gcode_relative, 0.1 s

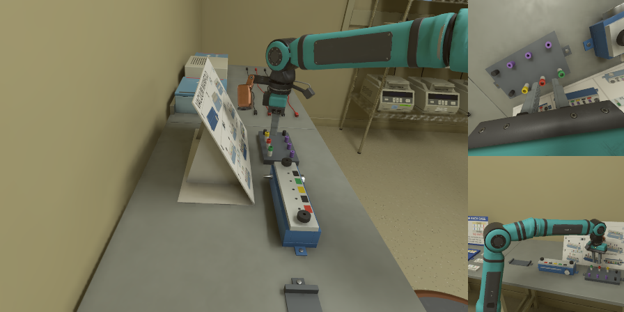R 402 -626 94, 0 1 -100, 45 89 1, 25. Base. Camera 745 104 468, -24 -82 -52, -97 25 6

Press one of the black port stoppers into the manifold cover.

G91 G1 X-0.9 Y-8.2 Z-1.3 A0.0 B0.0 C4.1 S25.2
